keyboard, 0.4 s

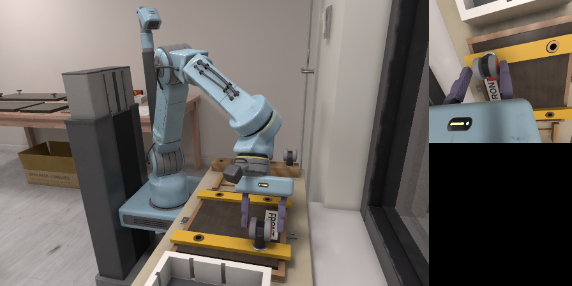R 51 315 445, -12 89 -45, -97 0 26, 53. Camera 388, -1 33 94, 100 4 0

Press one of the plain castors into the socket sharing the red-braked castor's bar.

> d21 r29 w61
